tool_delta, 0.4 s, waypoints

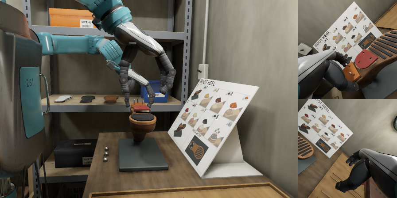R -9 47 484, 0 100 0, 99 0 14, 69, tips 15 5 124, 21 89 126, 4 89 125. L -36 146 828, 0 100 0, -99 0 -14, 67, tips 15 -5 124, 24 -87 126, 6 -87 125. Base. Camera 314, 0 15 99, 100 -2 0

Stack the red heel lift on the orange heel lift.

Rt501500500i500500500m500499500 L513499499500500499500t501499500i500500500m500499500
